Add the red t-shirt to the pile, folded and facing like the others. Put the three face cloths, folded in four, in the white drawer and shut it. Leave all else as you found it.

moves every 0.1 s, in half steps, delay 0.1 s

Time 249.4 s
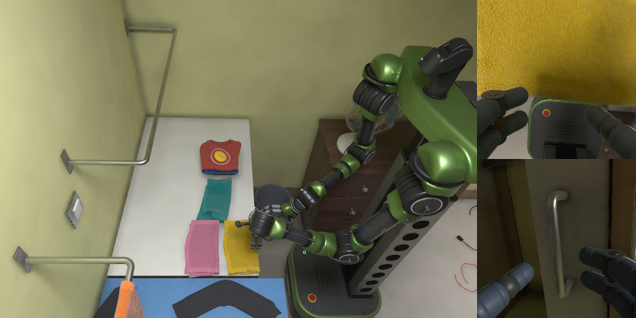C547 R546839476408540497460408499040t500471646i512528646m488528646e655774528 L529804427500600500498500600050t500534645i512467647m488467646e611774403

R488504501500500498500
R488504499
R486504499
R486504499
R488504499
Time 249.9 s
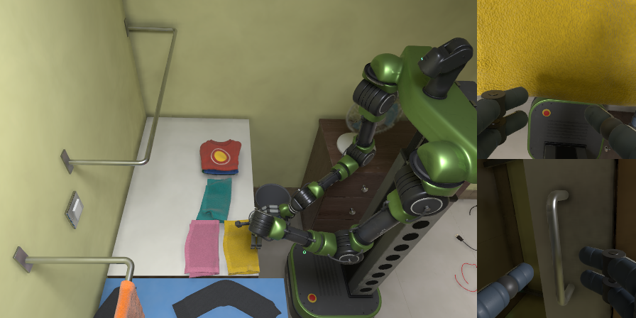C547 R543841476409541497459409499040t500471646i512528646m488528646e654775525 L529804427500600500498500600050t500534645i512467647m488467646e611774403

R488504499
R488504499
R488504501
R488506501
R488506501
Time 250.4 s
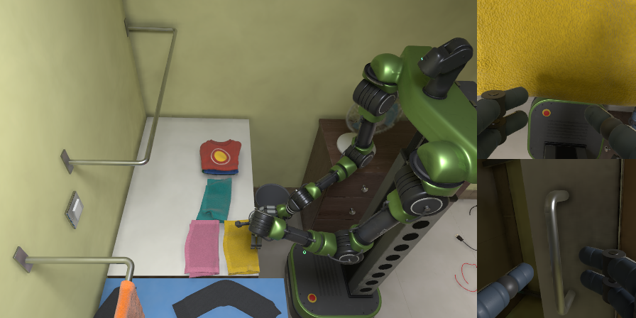C547 R540842476409541497459409499040t500471646i512528646m488528646e652776523 L529804427500600500498500600050t500534645i512467647m488467646e611774403

R490506499
R492504499
hold
R498500500
hold
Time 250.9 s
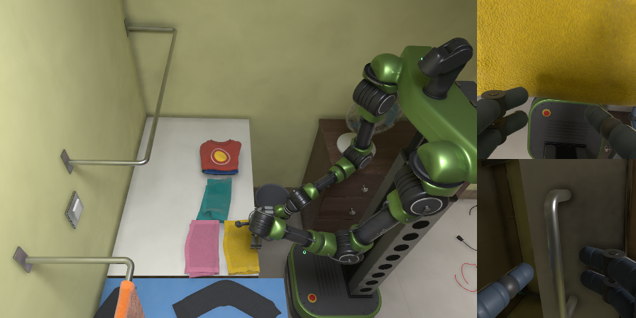C547 R538843476409541497459409499040t500471646i512528646m488528646e650776522 L529804427500600500498500600050t500534645i512467647m488467646e611774403

hold
Rt500503500i500498500m500498500
Rt500505500i500495500m500496500
Rt500505500m500496500
Rt500505500i500496500m500496500
Rt500505500i500496500m500496500
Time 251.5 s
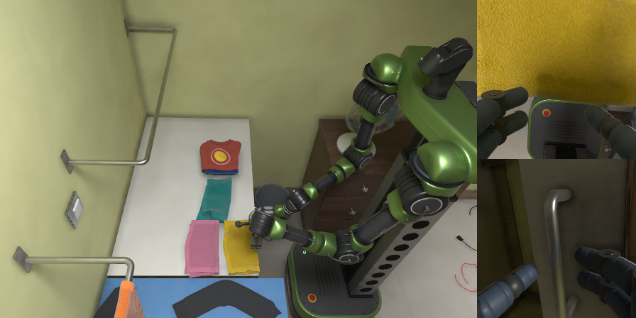C547 R538843476409541497459409499031t500476646i512523646m488524646e650776522 L529804427500600500498500600050t500534645i512467647m488467646e611774403

Rt500505500i500496500m500496500
Rt500505500i500496500m500496500
Rt500505500i500496500m500496500
Rt500505500i500496500m500496500
Rt500505500i500496500m500496500
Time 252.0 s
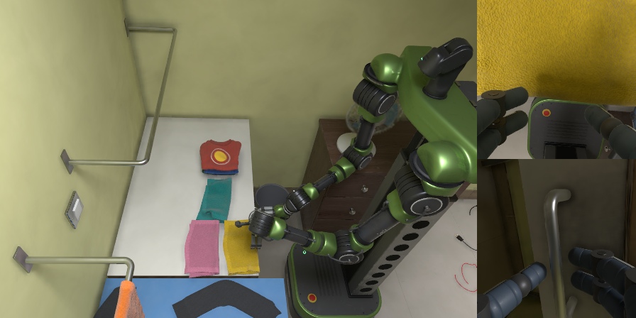C547 R538843476409541497459409499018t500483646i512518646m488519646e650776522 L529804427500600500498500600050t500534645i512467647m488467646e611774403

Rt500505500i500496500m500496500
Rt500505500i500496500m500496500
Rt500505500i500496500m500496500
Rt500500499i500496500m500496500
Rt500500499i500495500m500496500
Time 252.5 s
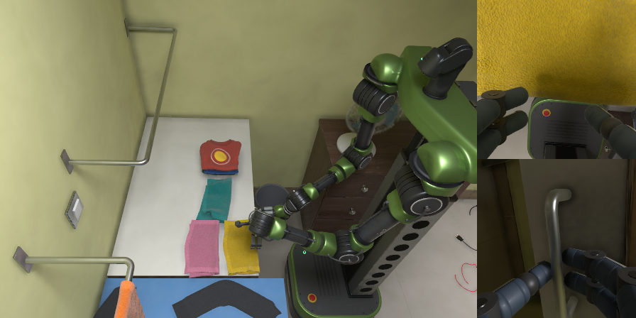C547 R538843476409541497459409499007t500489646i512513647m488513646e650776522 L529804427500600500498500600050t500534645i512467647m488467646e611774403

Rt500502499i500499500m500501500
Rt500513495i500494497m500494497
Rt500524488i500485492m500485493
Rt500532480i500476487m500476488
Rt500530480 L502498500
Rt500529481
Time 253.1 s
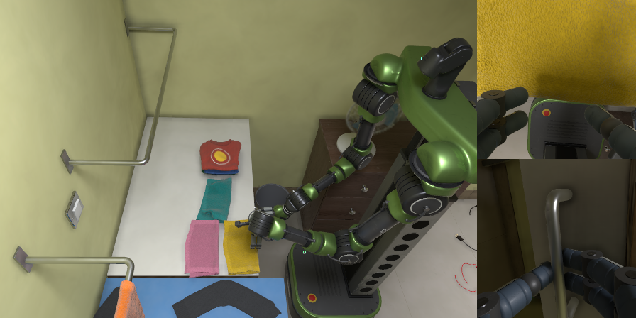C547 R537843476409541497459409499001t500492644i512510646m488511645e650776522 L528804427500600500498500600050t500534645i512467647m488467646e611774403

hold
Rt500528482
Rt500526483
Ri500485492m500486492
hold
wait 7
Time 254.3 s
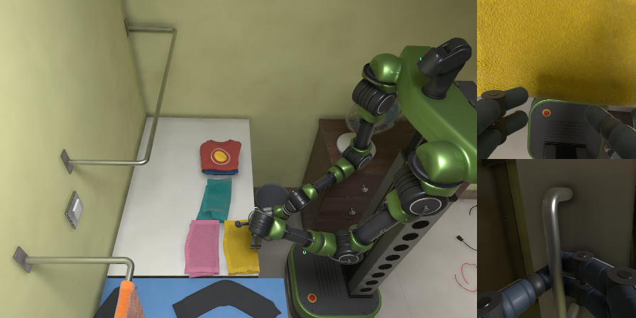C547 R537844476409541497459409499000t500497642i512502643m488502642e650776521 L528804427500600500498500600050t500534645i512467647m488467646e611774403

R508488499
R510488499
R514488499
R516488499
R518488499
R518488499
R520488499
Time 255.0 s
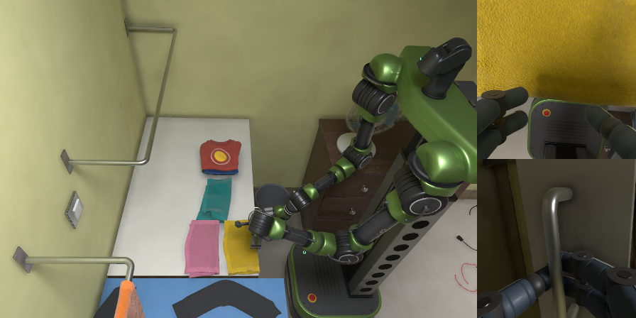C547 R539844477409541497459409499000t500497642i512502643m488502642e651776522 L528804427500600500498500600050t500534645i512467647m488467646e611774403

R520488499
R522488498
R522490498
R518490499
hold
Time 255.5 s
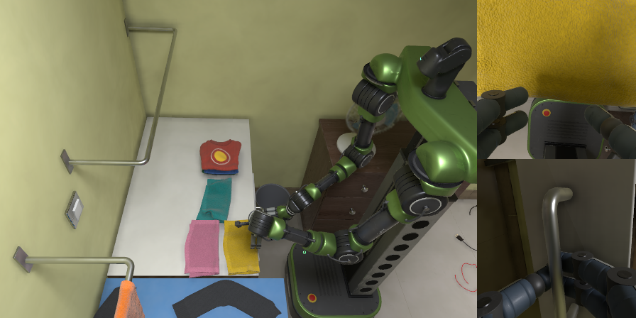C547 R542844477409541497459409499000t500497642i512502643m488502642e652776524 L528804427500600500498500600050t500534645i512467647m488467646e611774403

R510488499
hold
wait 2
R510488499500500500500
R516488499500500498500
R522488498500500496500
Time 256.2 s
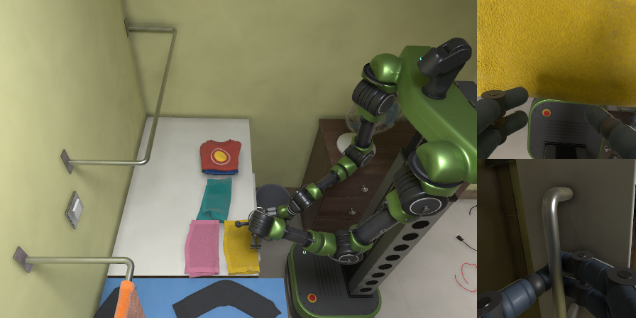C547 R543844477409541497459409499000t500497642i512502643m488502642e653775525 L528804427500600500498500600050t500534645i512467647m488467646e611774403

R528488500500500494500
R534488499500500494500
R540488499499500492500
R544488499499500490500
R546488501499500490500
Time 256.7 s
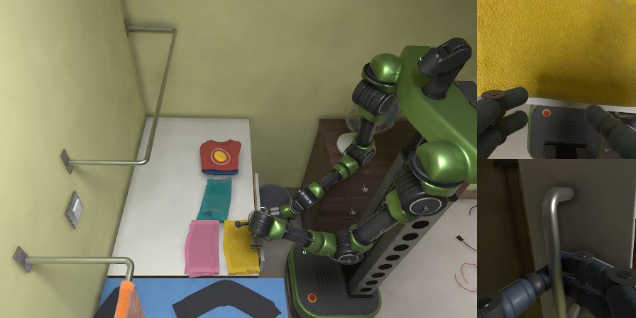C547 R548844477411546498454411499000t500497642i512502643m488502642e655775527 L528804427500600500498500600050t500534645i512467647m488467646e611774403

R548488500501500488500
R548488500501500488500t500525483
R548488500501500488500
R546488501499500490500
R548488500499500490500
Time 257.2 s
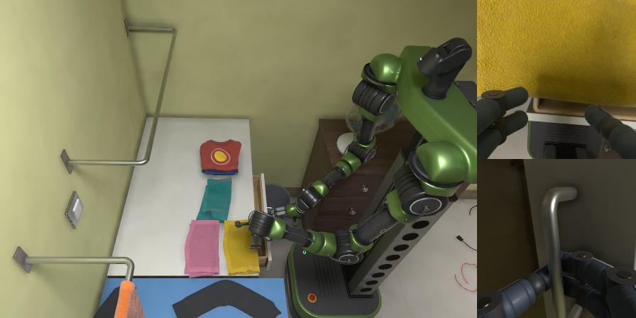C547 R556844477415553498447415499000t500497642i512502643m488502642e657773531 L528804427500600500498500600050t500534645i512467647m488467646e611774403

R548488500499500488500
R548488500499498488500
R546488501499498488500
R548488500499500488500
R548488500501500488500
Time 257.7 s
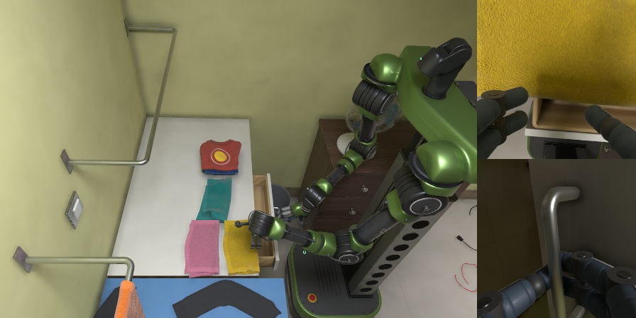C547 R564845477420560497440420499000t500497642i512502643m488502642e659772535 L528804427500600500498500600050t500534645i512467647m488467646e611774403

R548488500501500488500
R548486500501500490500
R548486500499500490500
R548486500499500488500
R548486500499500488500
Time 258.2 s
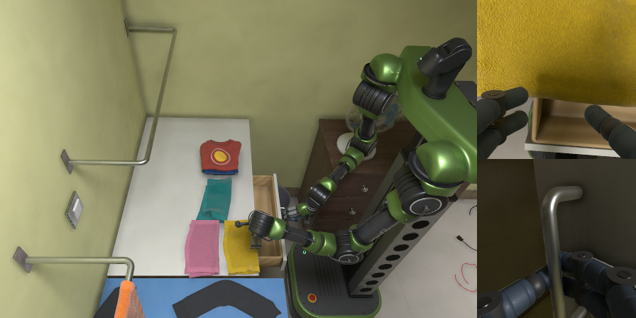C547 R572845477425566498434425499000t500496642i512502643m488502642e660771539 L528804427500600500498500600050t500534645i512467647m488467646e611774403

R548486500499500488500
R548486500501500488500
R548486500501500488500
R546486501499500488500
R546486501499500488500
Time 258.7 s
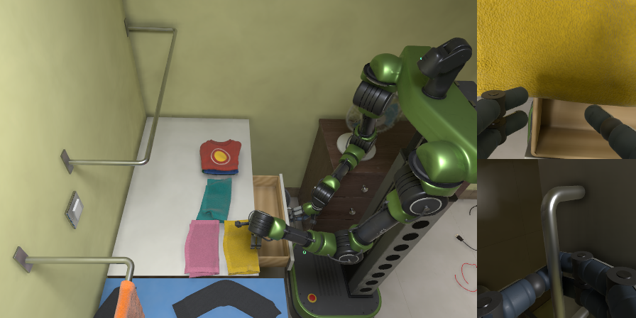C547 R580845478430572498428430499000t500496642i512501643m488502642e660769542 L528804427500600500498500600050t500534645i512467647m488467646e611774403

R548486500499498488500
R552486502499498488500
R498498504498500502500
Rm500486492
hold
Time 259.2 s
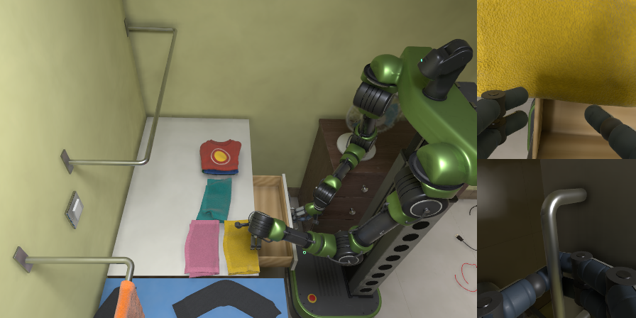C547 R582845477432573498427432499000t500497642i512501642m488501642e660769543 L528804426500600500498500600050t500534645i512467647m488467646e611774403

Rm500487493
hold
R502498504
hold
R502498504t500524484
Ri500486492
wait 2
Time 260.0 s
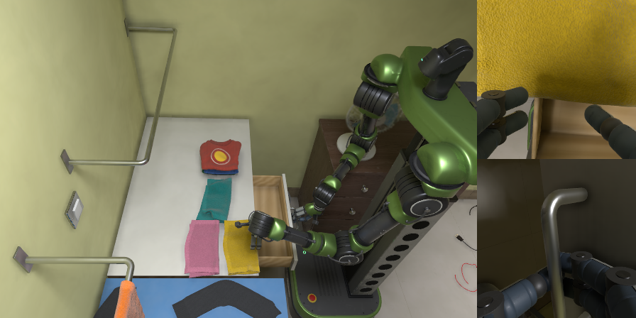C547 R582846477432573498427432499000t500499641i512501642m488501642e660769543 L528804426500600500498500600050t500534645i512467647m488467646e611774403

R503496508 L503498508 B500502500
R501496514t500521487i500488494m500488494 L503498514 B500505500
R501496520t500515491i500493496m500493497 L502496522 B500508500
R502498496t500510495i500497499m500498499 L502498498 B500498500
Rt500504498i500501501m500502501
Rt500498501i500506502m500506502
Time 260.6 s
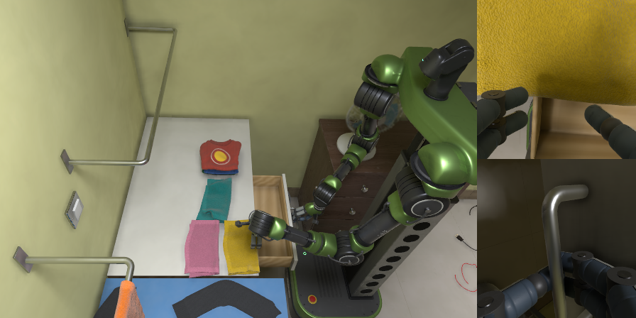C547 R583845478432573499427432499000t500498642i512503643m488503643e661769543 L529804427500600500498500600050t500534645i512467647m488467646e611774403

Rt500496501i500507502m500507502
Rm500506502
R504500500t500498501i500503501
Rm500501501
hold
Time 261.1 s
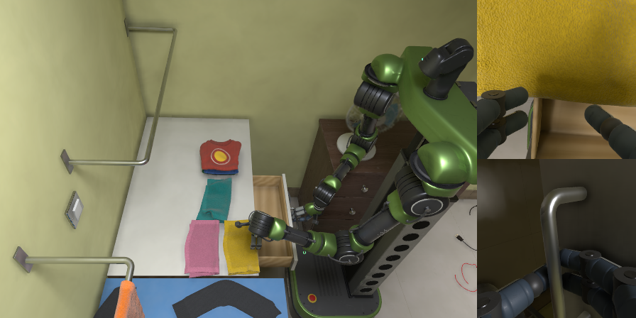C547 R582845477432573498427432499000t500494644i512509646m488510646e660769542 L529804427500600500498500600050t500534645i512467647m488467646e611774403

Rt500501500i500499500m500499500
hold
Rt500501500
hold
Rt500501500i500499500m500499500
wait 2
R498500500t500505498i500496498m500496498
R494500500t500516491i500487494m500487494
R488498501t500525483i500479489m500479489
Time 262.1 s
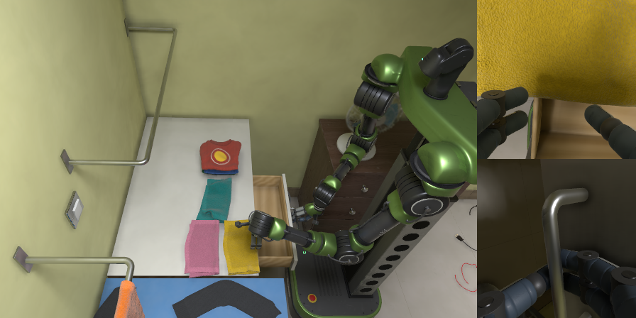C547 R582846477432573498427432499000t500499643i512506645m488506645e660769542 L528804427500600500498500600050t500534645i512467647m488467646e611774403

R484498501t500519487i500484492m500484492
R482496499t500513492i500490495m500490495
R480496498t500506497i500496498m500497498
R478496498t500501500i500501501m500502501
R476496498t500511494i500493497m500494497
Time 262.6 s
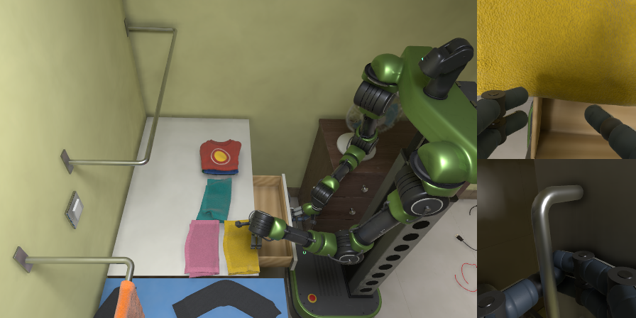C547 R580846478432573498427432499000t500498642i512503644m488503644e660770540 L529804427500600500498500600050t500534645i512467647m488467646e611774403

R480496498t500522485i500484491m500485492
R484496497t500524483i500482489m500483490
R488496497t500524484
Ri500484491
hold
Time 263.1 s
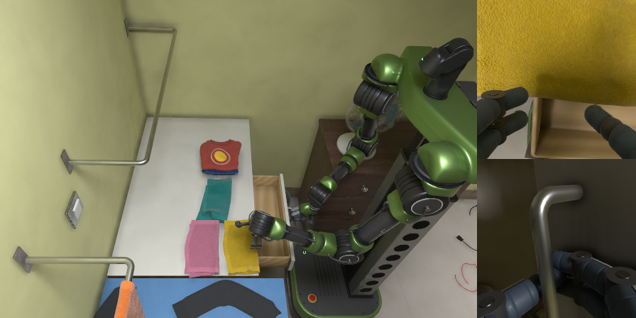C547 R577846478432573498427432499000t500500641i512501643m488501643e660771537 L529804427500600500498500600050t500534645i512467647m488467646e611774403

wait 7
R496494498 L502500502
R496494502 L502500506 B500502500
R497494508 L501500512 B500506500
R495494516 L501500516 B500509500
R496494520 L500498522 B500511500
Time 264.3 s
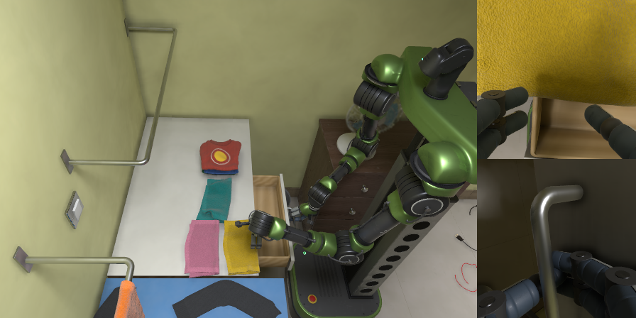C547 R576846477432573498427432499000t500500641i512501643m488501643e661771536 L529804427500600499498501600050t500534645i512467647m488467646e611774402

R496494524 L502498526 B500512500
R496494528 L501498534 B500514500
R496494532 L501500536 B500515500
R496494532 L501500536 B500515500
R496492532 L501498534 B500514500
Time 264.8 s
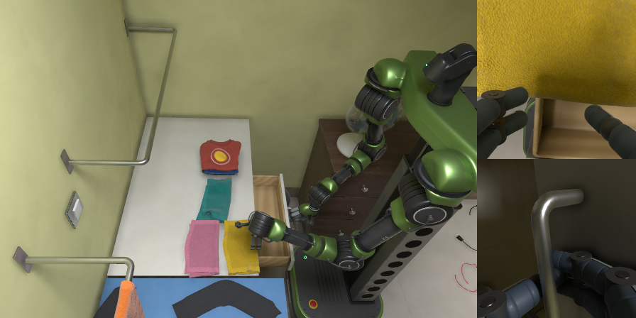C547 R577846477432573498427432499000t500501641i512501643m488501643e667769529 L528804426500600499498501600050t500534645i512467647m488467646e610774397

R496492530 L503498534 B500513500
R496492526 L502498530 B500511500
R496494520 L502498526 B500509500
R495494514 L501498518 B500506500
R497494508 L501498512
